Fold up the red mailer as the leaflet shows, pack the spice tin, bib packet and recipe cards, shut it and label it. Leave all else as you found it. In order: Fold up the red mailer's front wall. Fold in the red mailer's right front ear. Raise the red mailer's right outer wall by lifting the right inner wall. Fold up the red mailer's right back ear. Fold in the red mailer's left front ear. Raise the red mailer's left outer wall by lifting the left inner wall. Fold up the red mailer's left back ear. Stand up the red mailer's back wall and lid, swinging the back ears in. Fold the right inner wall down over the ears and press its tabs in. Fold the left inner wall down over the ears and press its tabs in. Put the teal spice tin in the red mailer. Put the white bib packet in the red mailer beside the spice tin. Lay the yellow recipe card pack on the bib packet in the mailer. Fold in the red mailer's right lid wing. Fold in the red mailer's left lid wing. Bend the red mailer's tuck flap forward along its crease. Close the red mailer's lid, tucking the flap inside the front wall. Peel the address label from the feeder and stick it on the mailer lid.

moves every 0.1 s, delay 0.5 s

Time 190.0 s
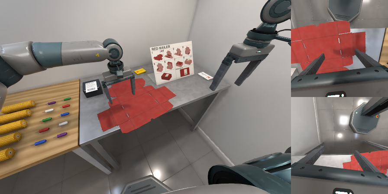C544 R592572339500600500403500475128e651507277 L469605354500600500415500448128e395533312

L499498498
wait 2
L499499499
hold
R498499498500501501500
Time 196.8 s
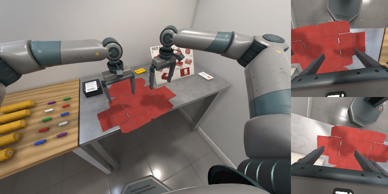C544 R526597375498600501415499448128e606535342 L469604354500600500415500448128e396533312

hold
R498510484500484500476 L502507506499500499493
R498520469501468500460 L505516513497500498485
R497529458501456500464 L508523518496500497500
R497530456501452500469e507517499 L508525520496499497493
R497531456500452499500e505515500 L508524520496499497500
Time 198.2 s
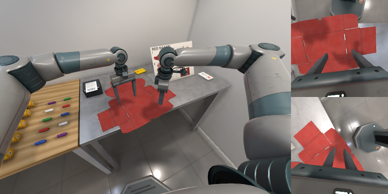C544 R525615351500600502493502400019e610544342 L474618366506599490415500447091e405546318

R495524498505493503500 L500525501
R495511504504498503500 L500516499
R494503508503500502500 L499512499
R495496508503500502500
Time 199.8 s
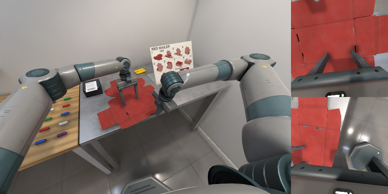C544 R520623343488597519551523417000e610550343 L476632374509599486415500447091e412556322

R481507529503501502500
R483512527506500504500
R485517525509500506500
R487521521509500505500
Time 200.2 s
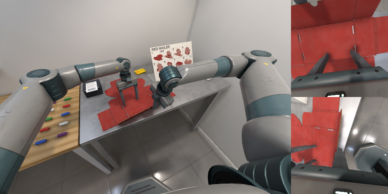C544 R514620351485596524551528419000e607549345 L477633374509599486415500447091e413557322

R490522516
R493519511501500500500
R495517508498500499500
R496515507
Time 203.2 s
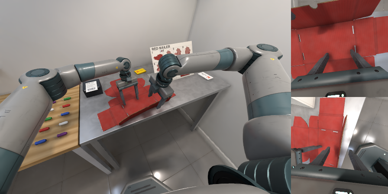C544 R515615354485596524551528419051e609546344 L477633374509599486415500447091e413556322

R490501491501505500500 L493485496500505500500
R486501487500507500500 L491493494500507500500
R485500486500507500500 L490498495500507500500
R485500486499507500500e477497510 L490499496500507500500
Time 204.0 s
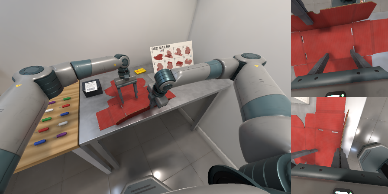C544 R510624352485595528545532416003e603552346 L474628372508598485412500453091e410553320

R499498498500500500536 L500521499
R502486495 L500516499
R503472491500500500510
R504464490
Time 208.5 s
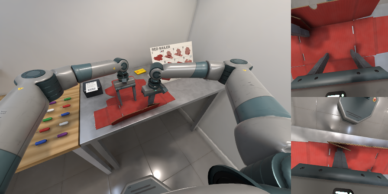C544 R509633361490599498410490458000e600559348 L472633372507599485409500458091e410556321

R512487546501500496500
R532490544502500495500
R548494540503500494500
R555497536504500493500
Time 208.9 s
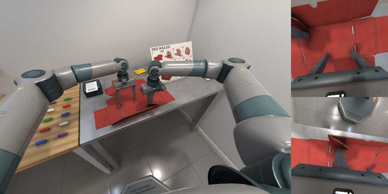C544 R508630368492600497409492458000e595557350 L472633372507599485409500458091e410556321

R559499528504500493500
R562501522504500493500e528494488
R564503518504500493500
R563505517504500492500
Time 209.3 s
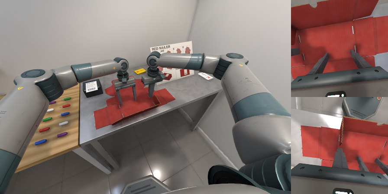C544 R516626383497600498409497458000e595553350 L472633372507599485409500458091e410556321

R556513514503500493500
R545522511502500494500
R527523506
R510516502
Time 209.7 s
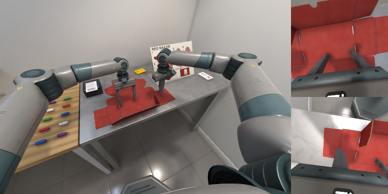C544 R537625392505600503409506458000e605551346 L472632372507599485409500458091e410556321

R498508499
R493502497
R492500497
R494498498
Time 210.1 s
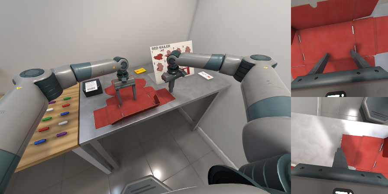C544 R554631396512599506410513458000e613553342 L472632372507599485409500458091e409555321

R494492498498500505500
R493486498496500510500
R491480497493500516500e513497492
R488477495491500521500e516498491
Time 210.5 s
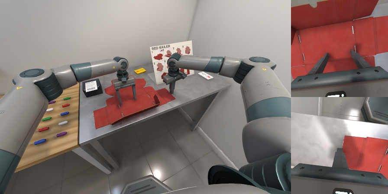C544 R553633396513599506410514458000e612554342 L472632372507599485409500458091e409556321

R483475493489500524500
R480477491489500524500
R475482489491500519500
R470489487494500512500
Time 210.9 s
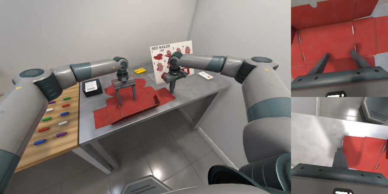C544 R552629396505600502409505458000e615554340 L472632372507599485409500458091e409556321

R465498484
R466501485500500502500
R475502489
hold
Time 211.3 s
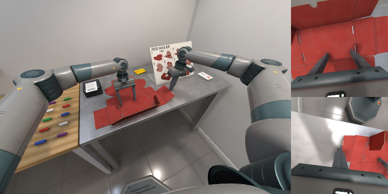C544 R548622394479597490412477459000e619555337 L472633372507599485409500458091e409556321

R494500498500500500500
R498500499
hold
R499501500
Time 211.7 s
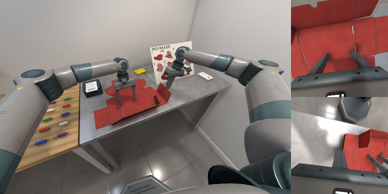C544 R538622389475596489413473459000e617556339 L472633372507599485409500458091e409556321

R498512501500500499500
R498525502501499496500e493506504
R498533502504499490500e485504509
R498532501507500485500
R497522500507500486500
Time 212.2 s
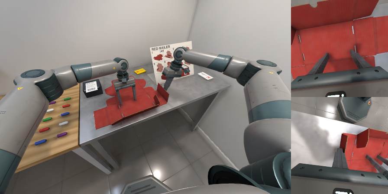C544 R537622388475596489413473459000e617556339 L472633372507599485409500458091e409556321

R497513499506500490500
R497505498503500494500
R495501497
R495497497498500502500
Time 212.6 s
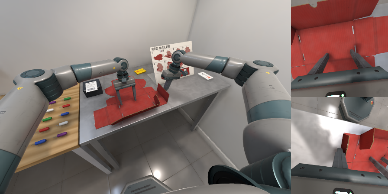C544 R537629389482598491411480458000e613557341 L472633372507599485409500458091e409556321

R494492497496500507500
R493485496493500515500
R491479495490500521500
R487477494489500524500
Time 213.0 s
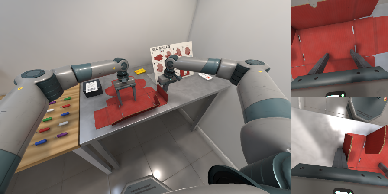C544 R536634389493600497410493457000e610557343 L472633372507599485409500458091e409556321

R484477493489499524500
R478479490492499518500
R473482488
R468486485500500500500e487492509
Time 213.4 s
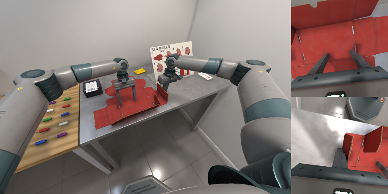C544 R535631388484598493411482458000e614558341 L472633372507599485409500458091e409556321

R467489485503500493500
R467492484505500489500
R469494485506500488500
R478496490504500491500
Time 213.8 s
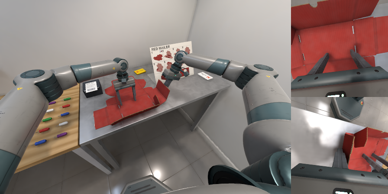C544 R530624386460590482419456461000e616561339 L472633372507599485409500458090e409556321

R490498495502500495500
R511500505501500498500
R531502515501500499500
R545505522501500498500
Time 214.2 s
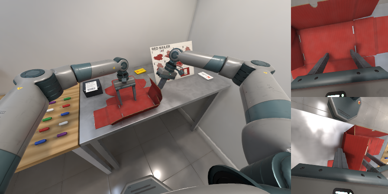C544 R520619381467593485416464460000e610555343 L472633372507599485409500459090e409556321

R548508525501500496500e515500492
R534509532503500493500e498497501
R514510540504500491500e478497512
R494510546505500489500e456495522
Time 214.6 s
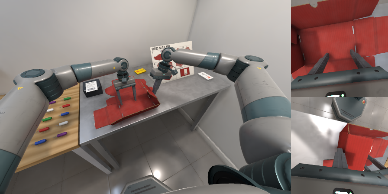C544 R519619380474596488413472459000e610554343 L472633372507599485409500458090e410556321

R481510548506500487500e443496526
R473512546508500484500e434496526
R470513541510500481500e430497523
R477511528508500485500e445497516
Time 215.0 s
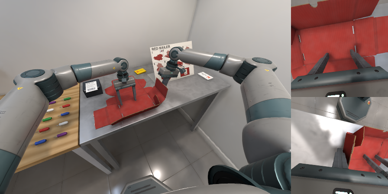C544 R533622390479597490412476459000e610554343 L472633372507599485409500459090e409556321

Re469498508
hold
hold
hold
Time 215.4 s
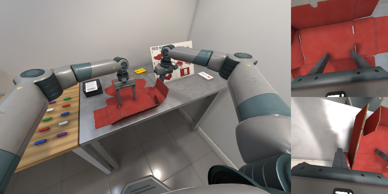C544 R527626406494600496410493458000e590552351 L472633372507599485409500458090e410556321

hold
hold
R499508499501500498500
R499515499502500496500
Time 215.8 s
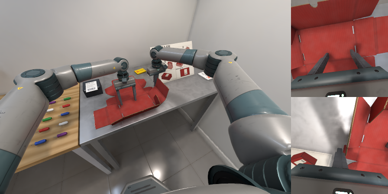C544 R523628411504600502410505458000e583552353 L472633372507599485409500458090e410556321

R498518498
R497514498
R495508497
R493503496
R493500496
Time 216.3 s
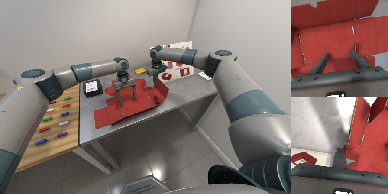C544 R523629411505600503410506458000e582553354 L472633372507599485409500458090e410556321

R494498497
R494493497498500503500
R494486497497500506500
R491480496494500512500
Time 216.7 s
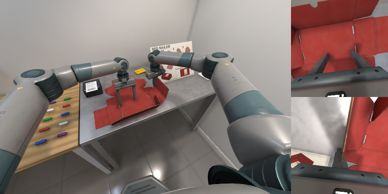C544 R522634411508600504410509458000e581554354 L472633372507599485409500458090e410556321

R488477494492500517500
R484477492490500521500
R480479490490499522500
R474484488491499518500
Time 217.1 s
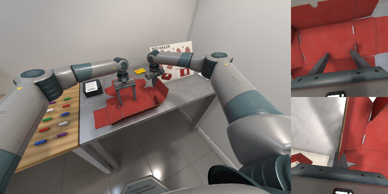C544 R521633410507600504410508458000e582554354 L472633372507599485409500458090e409556321

R469490485493499513500
R466496484496500509500e492505503
R467497485497500508500
R468501485497500508500
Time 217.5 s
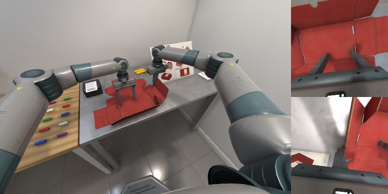C544 R519625409488599495410487459000e587555352 L472633372507599485409500458090e409556321

R468505485495500509500
R471512486494500511500
R474517488494500512500
R480521490496500509500
